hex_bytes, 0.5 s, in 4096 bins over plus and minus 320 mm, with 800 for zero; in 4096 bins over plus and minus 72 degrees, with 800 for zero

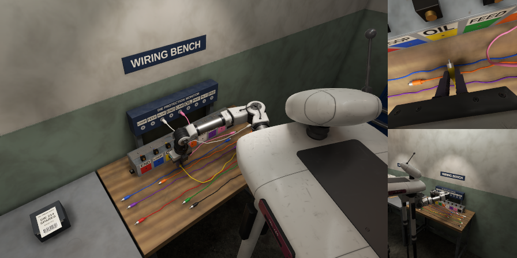R -83 960 839, -10 99 13, 80 0 60, 13. Base. Camera 1872, 0 65 76, 100 1 0

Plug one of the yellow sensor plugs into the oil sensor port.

8B580082880280F801FEE800800800
